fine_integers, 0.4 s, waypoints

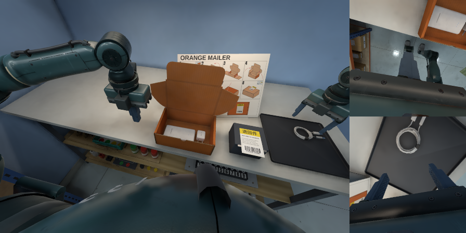R 543 -433 115, 7 -10 -99, -75 -66 1, 89. L 359 199 190, 0 0 -100, -1 -100 0, 0. Base. Camera 107 17 507, 66 14 -74, 21 -98 0
54262,-43321,11460,28022,-12755,1664,8879,35898,19896,18956,-31414,108,-46,0,0,0,0

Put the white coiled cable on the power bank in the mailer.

57469,-49065,7049,27565,-13640,1781,8879,35949,19889,18921,-31414,106,-39,36,53,78,-3
